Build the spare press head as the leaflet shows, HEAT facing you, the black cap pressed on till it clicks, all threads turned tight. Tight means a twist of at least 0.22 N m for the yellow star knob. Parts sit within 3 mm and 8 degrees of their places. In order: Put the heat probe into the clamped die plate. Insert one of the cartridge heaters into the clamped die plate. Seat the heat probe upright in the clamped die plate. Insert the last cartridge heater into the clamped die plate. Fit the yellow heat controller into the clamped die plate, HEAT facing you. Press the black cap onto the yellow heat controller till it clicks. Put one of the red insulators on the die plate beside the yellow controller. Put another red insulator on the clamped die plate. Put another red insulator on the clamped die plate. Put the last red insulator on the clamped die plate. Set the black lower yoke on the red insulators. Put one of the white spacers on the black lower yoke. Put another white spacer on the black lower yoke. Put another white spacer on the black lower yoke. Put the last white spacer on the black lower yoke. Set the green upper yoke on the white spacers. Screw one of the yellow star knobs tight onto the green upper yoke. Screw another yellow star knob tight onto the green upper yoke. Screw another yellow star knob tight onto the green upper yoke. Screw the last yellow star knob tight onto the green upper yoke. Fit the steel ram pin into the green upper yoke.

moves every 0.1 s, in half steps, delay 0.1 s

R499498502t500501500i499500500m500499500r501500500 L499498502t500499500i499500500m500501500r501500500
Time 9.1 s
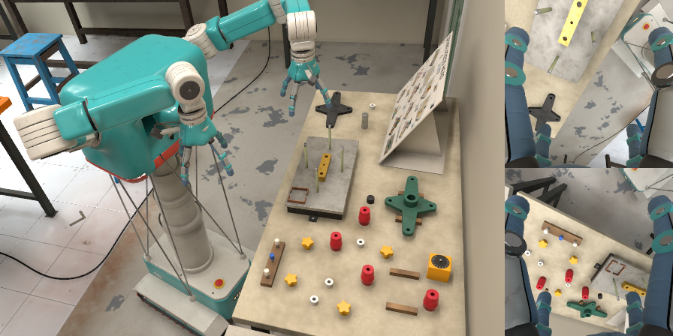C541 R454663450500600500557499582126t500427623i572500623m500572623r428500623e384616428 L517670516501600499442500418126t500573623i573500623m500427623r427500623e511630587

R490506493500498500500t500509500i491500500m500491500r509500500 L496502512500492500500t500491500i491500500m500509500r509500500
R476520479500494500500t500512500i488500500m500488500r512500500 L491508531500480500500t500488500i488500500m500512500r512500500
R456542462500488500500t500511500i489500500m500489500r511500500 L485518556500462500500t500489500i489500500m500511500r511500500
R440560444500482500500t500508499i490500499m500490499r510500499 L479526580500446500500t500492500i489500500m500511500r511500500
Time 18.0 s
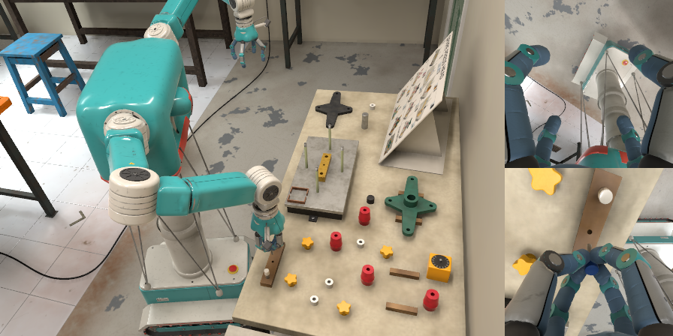C541 R486722435500600500429500570007t500493623i510500623m500514623r490500623e425642405 L475690624500600500594500466095t500554623i554500623m500446623r446500623e431634683

R515454612500456500500i486501491r515501491
R519466620500456500500
R526472621500456500500
R537476616500456500500e590490563
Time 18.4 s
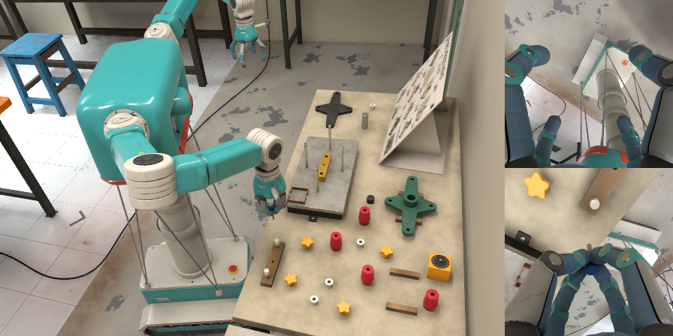C541 R489711457500600500411500546007t500493623i510500622m500514623r490500623e436638411 L475690624500600500594500466095t500554623i554500623m500446623r446500623e431634683

R554476611502456501500i486501492m500481489r514501492e590492573
R567476604502458501500e587498581
R578478595500458500500t500512493i486501493r514501492e580506586
R586480588501456498500i487501493r514501492e571508589
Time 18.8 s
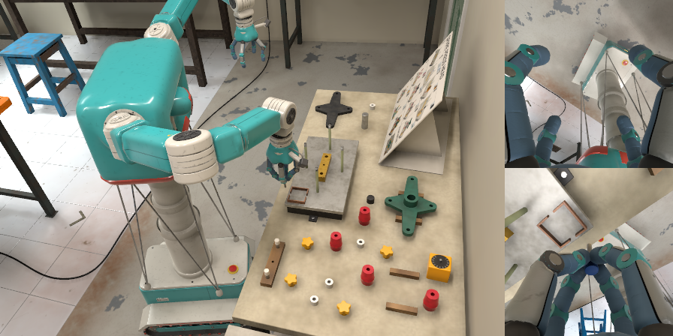C541 R500707481499600500401499515007t500493623i510500622m500513623r490500623e455637426 L475690624500600500594500466095t500554623i554500623m500446623r446500623e431634683

R590488583501456498500i486501493m500480489r514501492
R591498579501458498500i486501492r514501492
R582526567500460500500i486501492r514501492
R564548554500462500500i487502492r514502492
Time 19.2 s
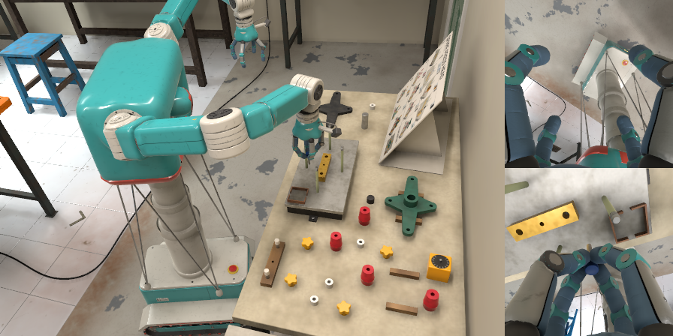C541 R519704500500600500401500483007t500493623i510500623m500513623r490500623e470640446 L475690624500600500594500466095t500554623i554500623m500446623r446500623e431634683

R539556532501470498500i487502492r514502492
R516550512501480498500i487502492m500480488r514502492
R504530501500490497500t500513492i487502492r514502492
Ri487502492r513502492
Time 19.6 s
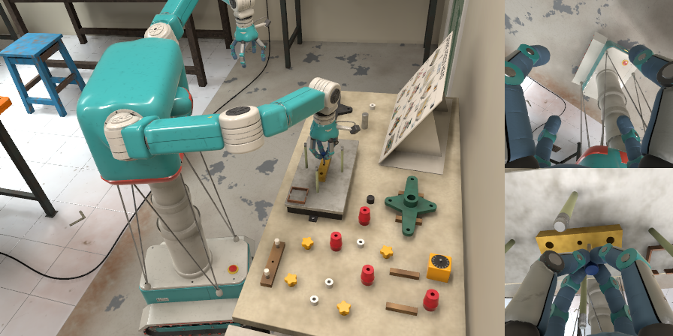C541 R529716508499600500408499460007t500493623i510500623m500513623r490500623e476650459 L475690624500600500594500466095t500554623i554500623m500446623r446500623e431634683

Ri487502492r513502492
Ri487502493r513502492
Ri487502493r513502493
Ri487502493r513502493
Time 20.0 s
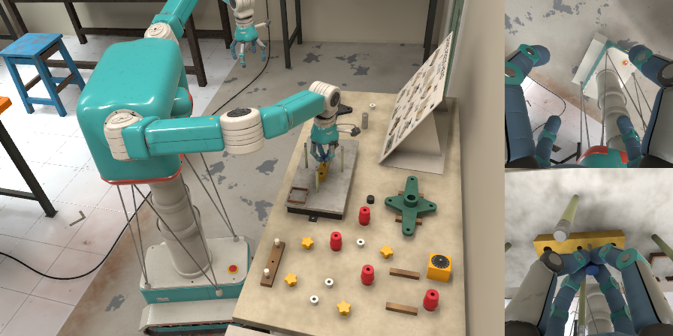C541 R529717508500600500408500460007t500493623i510500622m500513623r490500623e476650459 L475690624500600500594500466095t500554623i554500623m500446623r446500623e431634683

R497496500500500497500i487502493r513502493
R497496500500500490500i487502493r513502493
R497496500497500480500i487502493r513502493
R496496499496500472500i487503493m500479488r513503493
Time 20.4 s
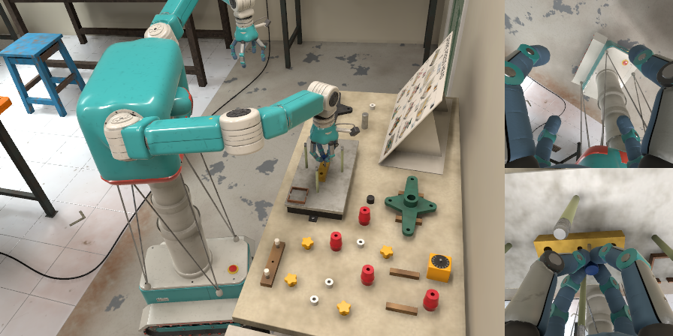C541 R529717508503600500408503460007t500493623i510500623m500513623r490500623e476650457 L475690624500600500594500466095t500554623i554500623m500446623r446500623e431634683

R496498499497500470500i488503493r513503493
R497498500498500476500i488503493r513503493
R497498500498500486500i488503493m500479487r513503493
Ri488503493r513503493
